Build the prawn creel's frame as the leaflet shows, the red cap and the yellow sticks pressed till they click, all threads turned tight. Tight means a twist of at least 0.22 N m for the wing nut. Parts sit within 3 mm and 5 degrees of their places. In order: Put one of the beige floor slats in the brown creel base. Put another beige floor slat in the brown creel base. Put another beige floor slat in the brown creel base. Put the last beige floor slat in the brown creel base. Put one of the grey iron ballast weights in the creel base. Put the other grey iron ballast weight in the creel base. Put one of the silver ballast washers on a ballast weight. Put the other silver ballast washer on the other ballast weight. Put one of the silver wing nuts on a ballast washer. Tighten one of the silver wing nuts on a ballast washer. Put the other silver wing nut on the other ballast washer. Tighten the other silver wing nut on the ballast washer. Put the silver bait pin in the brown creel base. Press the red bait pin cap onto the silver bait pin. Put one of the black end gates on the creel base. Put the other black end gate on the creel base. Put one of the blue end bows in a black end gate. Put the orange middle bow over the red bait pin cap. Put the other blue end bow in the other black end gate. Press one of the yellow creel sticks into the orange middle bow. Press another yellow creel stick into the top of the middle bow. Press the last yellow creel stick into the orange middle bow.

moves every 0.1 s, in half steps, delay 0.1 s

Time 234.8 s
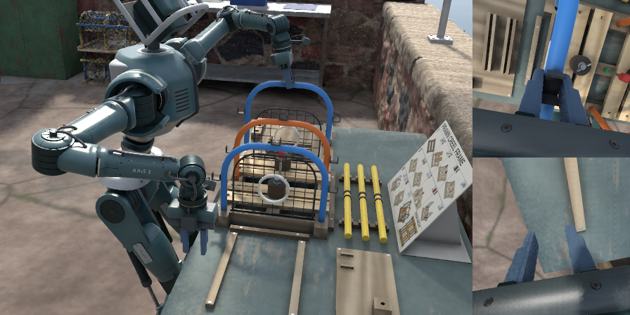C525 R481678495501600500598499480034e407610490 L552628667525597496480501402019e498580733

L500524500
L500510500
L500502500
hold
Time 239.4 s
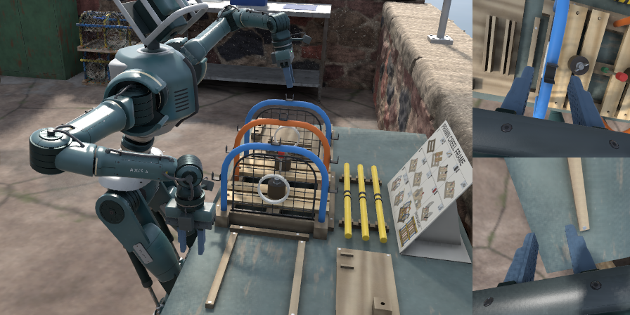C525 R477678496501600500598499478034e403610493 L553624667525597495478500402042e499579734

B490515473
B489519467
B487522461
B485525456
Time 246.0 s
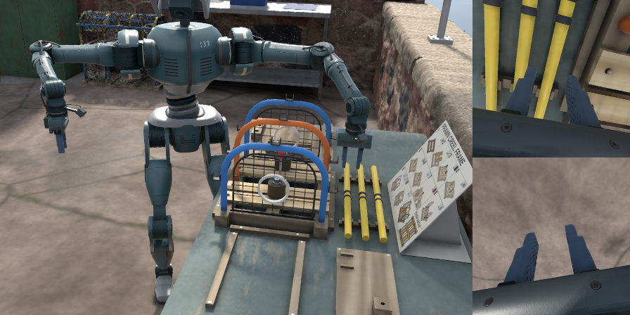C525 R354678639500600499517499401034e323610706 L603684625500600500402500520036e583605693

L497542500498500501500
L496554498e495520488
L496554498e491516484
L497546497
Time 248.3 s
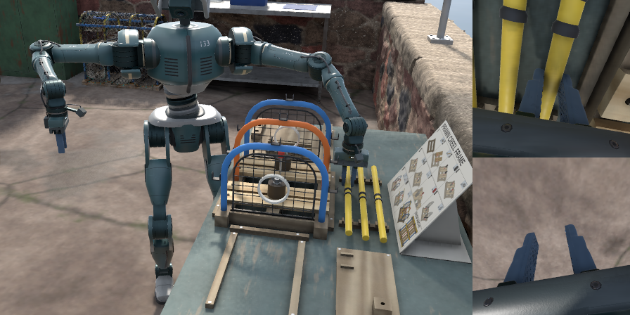C525 R354678639500600499517499401034e323609706 L602698625500600500402500520019e582611690

L499414498
L497402500
L497394500
L498394501
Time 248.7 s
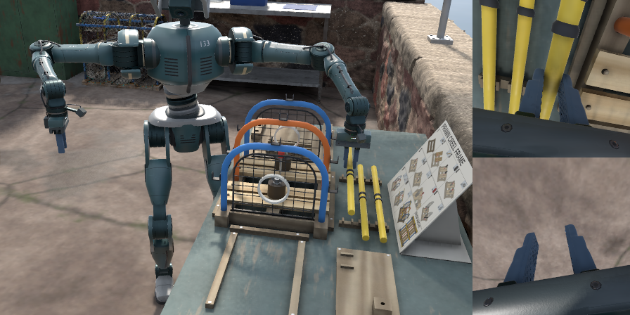C525 R354678639500600499517499401034e323609706 L602677625500600500402500520019e584602696

L497394500
L494394500
L483398501498500501500
L468402506e500466518
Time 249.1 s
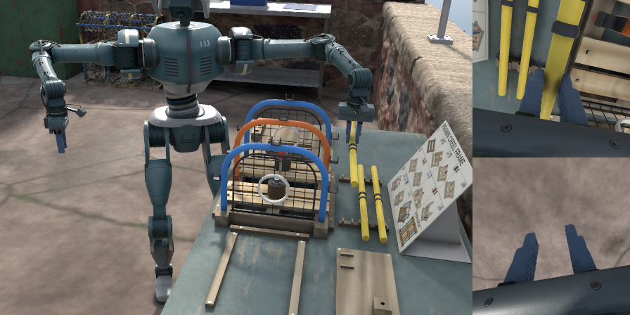C525 R354678639500600499517499401034e323609706 L600655625500600499402500520019e585596699

L448412510e500466518
L431424511e500472518
L418436512e499474514
L411442515
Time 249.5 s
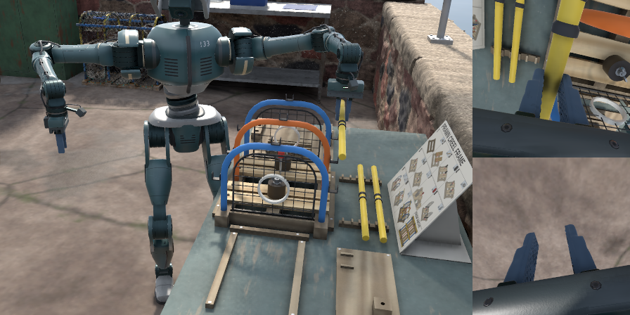C525 R354678639500600499517499401034e323610706 L587638627500600499402501519019e584589703

L406448516
L405454515
L401464516
L398474516e490476495
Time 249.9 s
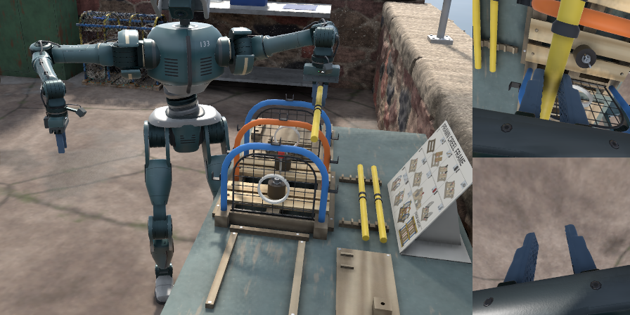C525 R354678639500600499517499401034e323610706 L566628631501600499402501519019e584585704

L395484518
L395492518
L395498518
L394500517e480476473
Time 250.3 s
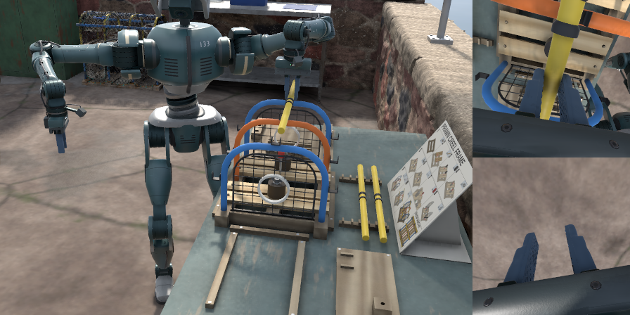C525 R354678639500600499517499401034e323610706 L544626635501600499402501519019e581581701

L394502517e476472468
L395506518e472474464
L399520517e471480459
L404536516e468484456
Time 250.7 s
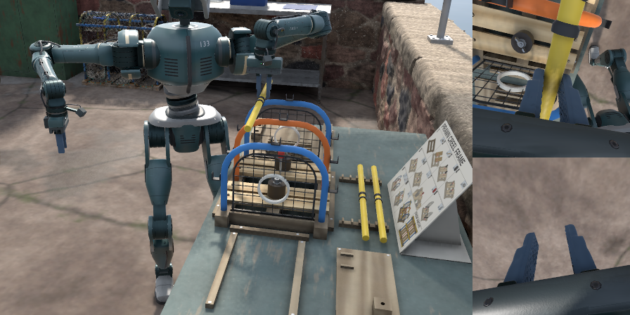C525 R354678639500600499517499401034e323610706 L521628640501600499402501519019e575575693

L412554514e467492452
L421566512e469500451
L435574510e471510451
L452578509e477518457
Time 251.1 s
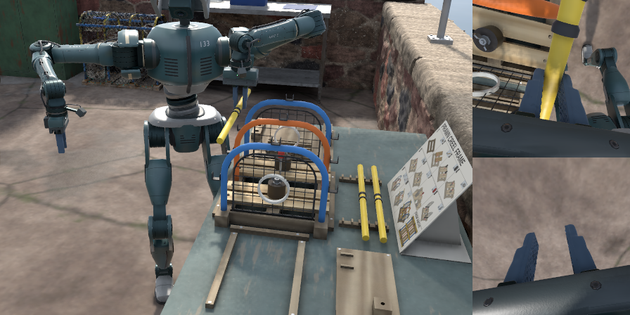C525 R354678639500600499517499401034e323610706 L504641643500600499402500519019e568575682

L474580504e484524466
L490578501e492526475
L500568500
L503556500
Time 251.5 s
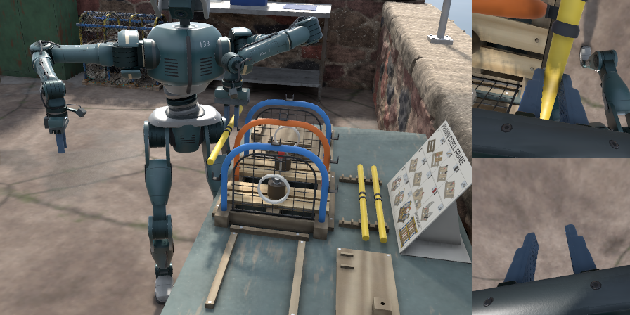C525 R354678639500600499517499401034e323610706 L501658643500600500402500519019e566580676

L503538500
L502522499
hold
L502502499
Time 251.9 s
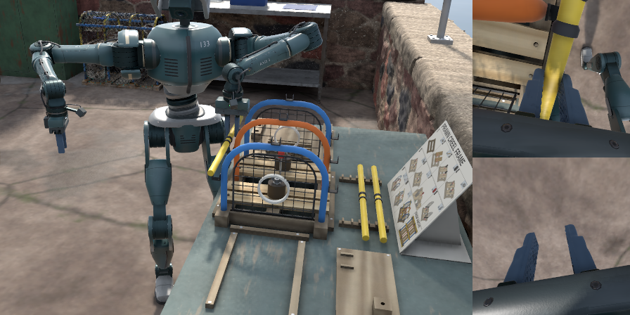C525 R354678639500600499517499401034e323610707 L501663643500600499402500520019e566583675

hold
hold
L507502505
L511508509502500499500
L511512509
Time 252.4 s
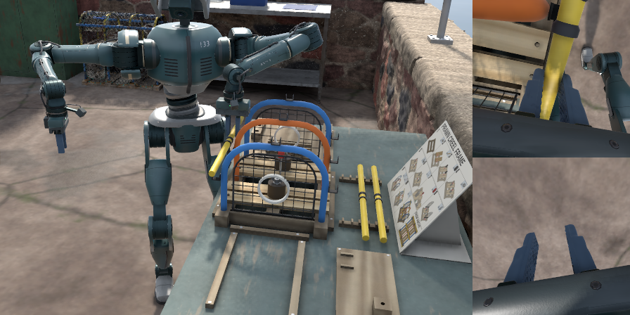C525 R354678639500600499517499401034e323610706 L502664644500600500402500519019e567584675

L505516503
L501518502
L500518500
L500516500
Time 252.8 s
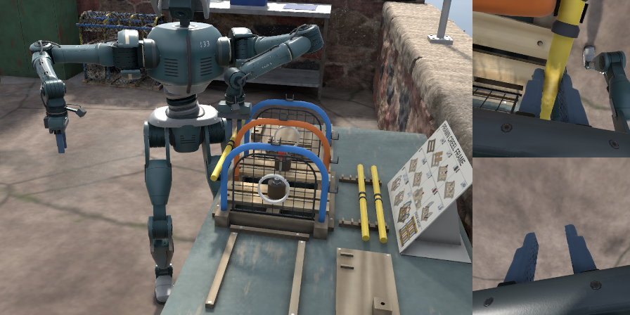C525 R354678639500600499517499401034e323610707 L503668645500600500402500520019e567586675

L500516500
hold
hold
hold
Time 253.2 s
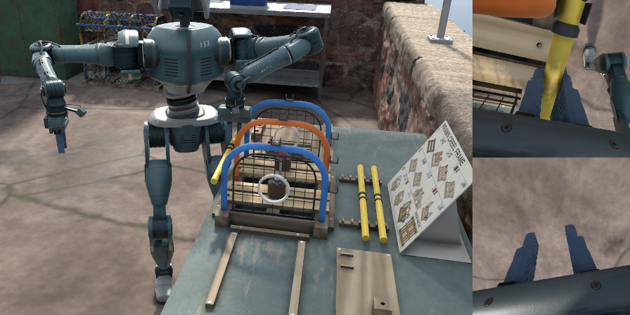C525 R354678639500600499517499401034e323610706 L503670645500600500402500520019e567587674

L500504500
L500512500
L500518500
L501526502
L503532500e496510493
L503534500e496510493
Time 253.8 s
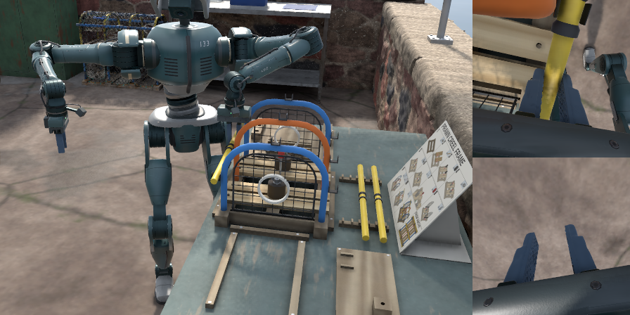C525 R354678639500600499517499401034e323610706 L503670645500600499402500519019e566587674

L506536500503500500500
L506534500
L506528500
L506518500
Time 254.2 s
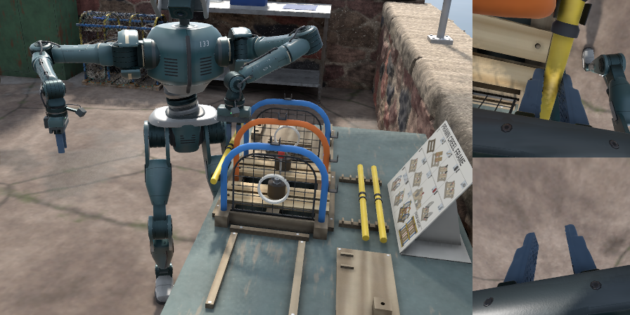C525 R354678639500600499517499401034e323610706 L503670645500600499402500519019e566587674

L504506502
L503496500
L501490502
L501488502
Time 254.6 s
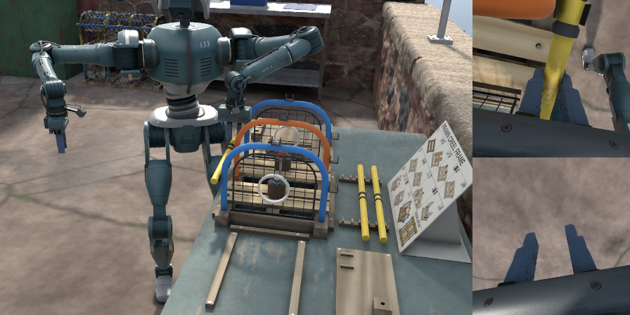C525 R354678639500600499517499401034e323610707 L503670645499600500402499520019e567586675

L501490502
hold
hold
hold
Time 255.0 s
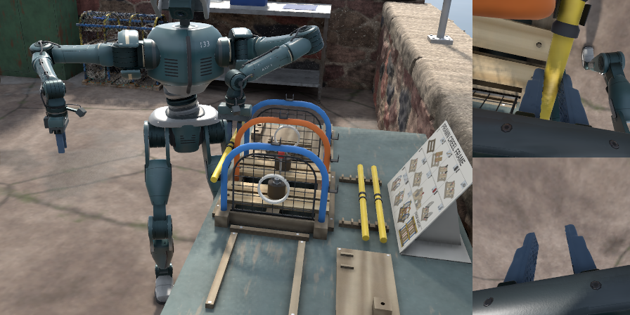C525 R354678639500600499517499401034e323610707 L503669645499600500402499520019e567586675

L501504502
L501506502
L501508502
L501508502502500499518
hold
